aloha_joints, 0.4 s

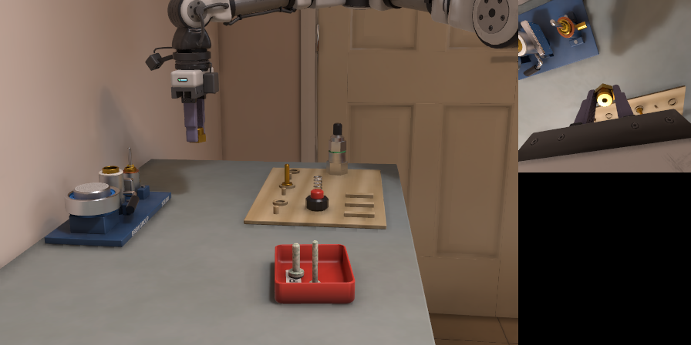R joints 54 100 -98 93 -80 82 -139, 782 -72 131, 0 1 -100, -6 -100 -1, 31. Torso joints 664. Base. Camera 474 1038 360, 16 -95 -26, -99 -16 -2
[0.936, 1.738, -1.706, 1.621, -1.401, 1.428, -2.420, 0.28, 0.664, 0.000, 0.000, 0.000]

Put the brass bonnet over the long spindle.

[0.637, 1.708, -1.710, 1.156, -1.388, 1.495, -2.579, 0.00, 0.664, 0.000, 0.000, 0.000]
